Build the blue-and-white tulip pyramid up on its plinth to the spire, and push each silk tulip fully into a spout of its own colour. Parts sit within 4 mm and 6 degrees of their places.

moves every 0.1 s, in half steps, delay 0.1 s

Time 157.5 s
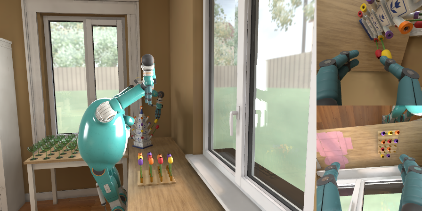C507 R486529543500600500490500600126t500425646i512574647m488574647e481506609 L496587769480597512485485598046t500532645i512470646m488469646e435515768

L497498372475554510500
L496502370475554507500
L496506370474552506500e535492477
L496508370474550506500e542492472
L496510370475550504500e545496469
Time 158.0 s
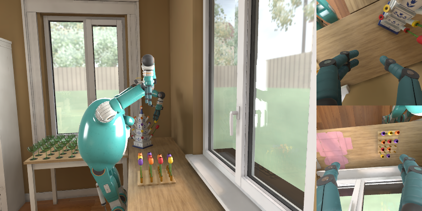C507 R486529543499600500490500600126t500425646i512574647m488574647e482506609 L495587733476597501535508593046t500532645i512469646m488469646e442513763

L496512370476550502500e548500467
L496514370474550500500e550504463
L494516371473550498500e554510459
L496516370473548498500e555512453
L494522371475548497500
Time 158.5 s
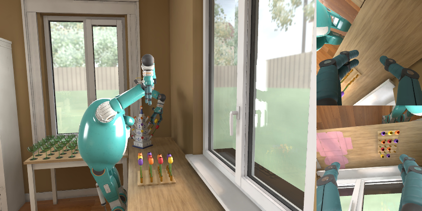C507 R486529543500600500490500600126t500425646i512574647m488574647e482506609 L494591696474596491574526562046t500532645i512469646m488469646e456513753

L497520372473548496500
L496526373473548496500
L496526373472546494500
L493528373473546491500
L493530373473548491500
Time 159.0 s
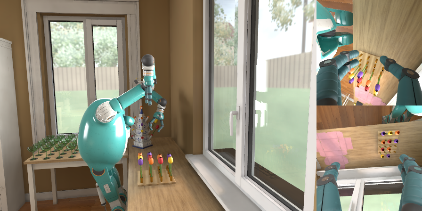C507 R486529543499600500490500600126t500425646i512574647m488574647e482506609 L492597660471594480593532515046t500532645i512469646m488469646e472521737

L494532374471548490500e543544419
L494534374470548488500
L493538375470548485500
L493540380470548485500
L493540393470546485500
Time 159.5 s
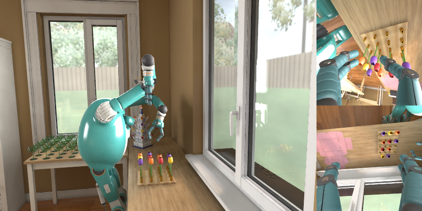C507 R486529543499600500490500600126t500425646i512574647m488574647e482506609 L490607625469590469591519464046t500532645i512469646m488469646e484534714

L492540409473542486500
L493534437480532488500
L493524462485520491500
L496512483
hold
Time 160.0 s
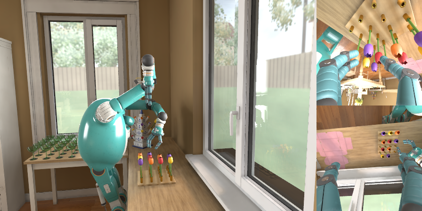C507 R486529543500600500490500600126t500425646i512574647m488574647e482506609 L488615606467586462577500436046t500532645i512469646m488469646e486548699

hold
L501500502500500500500
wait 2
L491516492
L482534484
L478544479
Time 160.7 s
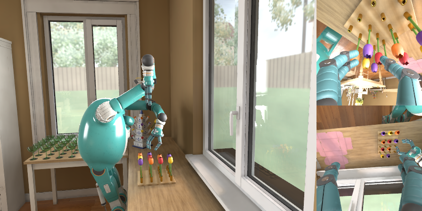C507 R486529543499600500490500600126t500425646i512574647m488574647e482506609 L487618605468586462577500436046t500532645i512469646m488469646e486549698

L481544479t500497500i500503500m500503500
L483538483t500496499i500502500
L489528486t500497500
L495516494t500495500i500504500m500505500
hold
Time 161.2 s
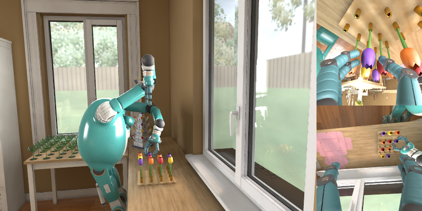C507 R486529543499600500490500600126t500425646i512574647m488574647e482506609 L482627600468586461577500436040t500529645i512471646m488472646e485555693

Lt500496500i500504500m500505500
L500500500t500496500i500504500m500505500
Lt500496500i500504500m500505500
Lt500496500m500505500
Lt500496500i500504500m500505500
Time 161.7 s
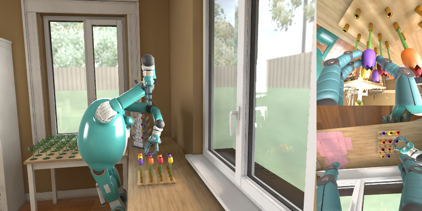C507 R486529543499600500490500600126t500425646i512574647m488574647e482506609 L482628600468586461577500436028t500523645i512477646m488479646e485556693

Lt500501500i500499500m500504500
Lt500499500m500500501
Lt500493498i500504499m500504499
Lt500487496i500509498m500508497
L500496500t500491497i500507498m500507497
L500474500t500491497i500508498m500508497
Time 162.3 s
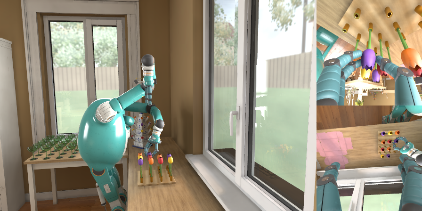C507 R486529543499600500490500600126t500425646i512574647m488574647e482506609 L482628600468586461577500436024t500521645i512477646m488481647e485556693

L500450500t500490496i500508498m500508497
L501438504502498499500t500489496i500509498m500509497
L502436512504494502500t500488496
L506444539513480507500
L509454569523464513500i500510497m500510497
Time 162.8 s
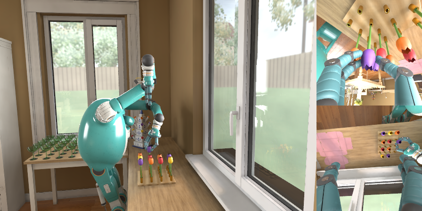C507 R486529543500600500490500600126t500425646i512574647m488574647e482506609 L482615601468587462578501438023t500520645i512478646m488482646e486547695

L513458597528456516500t500488496
L516460616531452516500t500487495i500511497m500511496e487434580
L516460623530452515500t500485494i500512496m500512496e479434583
L516462623527454512500
L516462623526456510500
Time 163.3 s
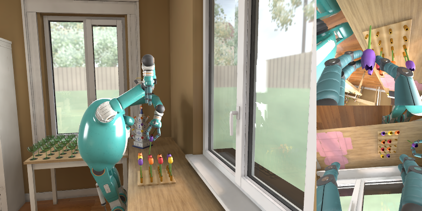C507 R486529543499600500490500600126t500425646i512574647m488574647e482506609 L486603628470591472594524477023t500520645i512478646m488482646e483530714

L516464623526456510500
L517466624527456509500
L517466624526458507500
L516466626525458506500
L515468624524456504500e445464559
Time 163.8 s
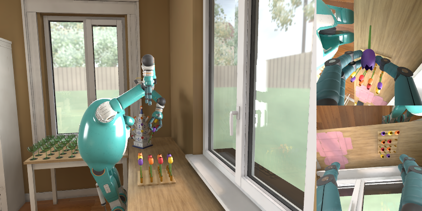C507 R486529543499600500490500600126t500425646i512574647m488574647e482506609 L491594663472594482592531524023t500520645i512478646m488482646e472518736

L516468623525456503500
L516468623525458503500
L517468624524456501500
L516468626524456501500
L516470626523456500500
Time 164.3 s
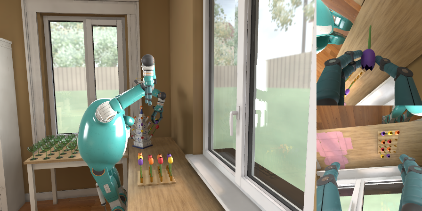C507 R486529543499600500490500600126t500425646i512574647m488574647e482506609 L495585697475597493572524566023t500520645i512478646m488482646e456511751

L515470624523456497500e457490529
L515470624523456497500e460490524
L515470624523456497500e468492518
L516472626523454497500
L516472626523452494500
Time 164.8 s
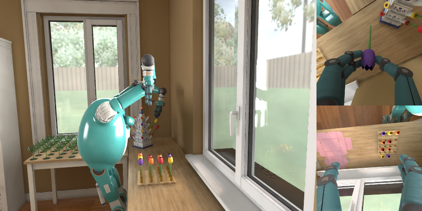C507 R486529543500600500490500600126t500425646i512574647m488574647e482506609 L500577732478597503537506593023t500520645i512478646m488482646e444509760

L513474625524452491500
L513474625524452491500
L512476624525450490500
L511480622524448488500
L509484608523450487500e502500499
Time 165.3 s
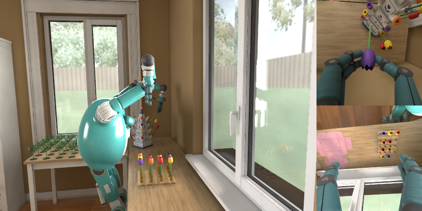C507 R486529543500600500490500600126t500425646i512574647m488574647e482506609 L503569768481597514491484598023t500520645i512478646m488482646e440510763

L504490589521456488500e500498497
L500498561517468489500
L497504535511478491500
L497504515506488495500
hold
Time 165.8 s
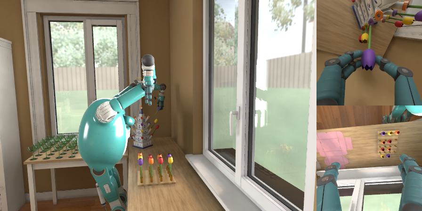C507 R486529543499600500490500600126t500425646i512574647m488574647e482506609 L504567789484596523454472584023t500520645i512478646m488482646e440511764

hold
hold
hold
hold
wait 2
L490516500
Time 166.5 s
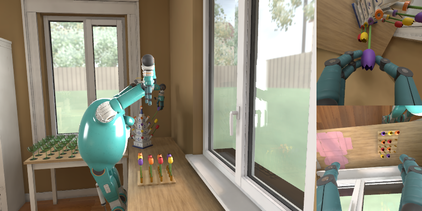C507 R486529543499600500490500600126t500425646i512574647m488574647e482506609 L504567790484596524453471583023t500520645i512478646m488482646e439511764

L478528502497498500500
L475530504
L480526503
L483524501
L485522497
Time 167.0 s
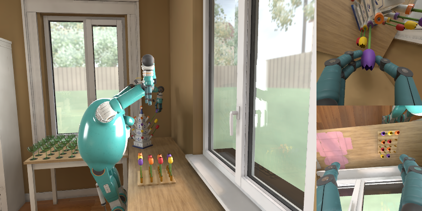C507 R486529543499600500490500600126t500425646i512574647m488574647e482506609 L499574790484596523452472583023t500520645i512478646m488482646e435513767

L483528498
L477534500
L473536501
L476534499
L484522500
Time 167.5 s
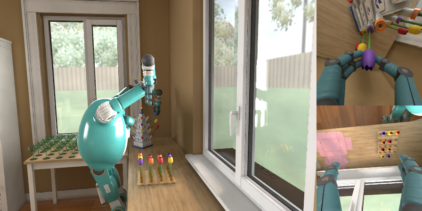C507 R486529543499600500490500600126t500425646i512574647m488574647e482506609 L494582789484596523452473583023t500520645i512478646m488482646e429515770

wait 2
L497504500
L496506501t500489496i500509497m500509497
Lt500496499i500503499m500503499
L497504502t500501500i500499500m500499500
Lt500502500i500498500m500498500
Lt500503500i500497500m500497500
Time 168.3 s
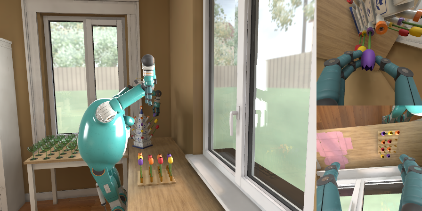C507 R486529543499600500490500600126t500425646i512574647m488574647e482506609 L492584789484596523452473583025t500521645i512477646m488481646e428516771

Lt500504500i500496500m500496500
Lt500510500i500491500m500488500
Li500494500m500490500
Lt500506500m500493500
hold
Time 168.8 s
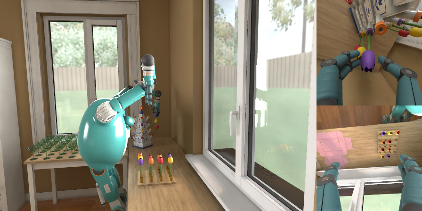C507 R486529543500600500490500600126t500425646i512574647m488574647e482506609 L492584789484596522452473583042t500530645i512470646m488472647e428516771

hold
hold
L502496499
L502486496
L504472492
L506458485498502501500
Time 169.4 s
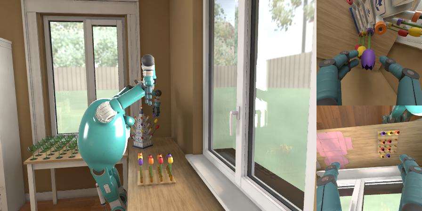C507 R486529543499600500490500600126t500425646i512574647m488574647e482506609 L492582789484596522452473583045t500532645i512469646m488469647e428516771

L507452474497508502500
L503468446489526509500e503482490
L497492416482546512500
L492508394477554513500
L489516381476556514500
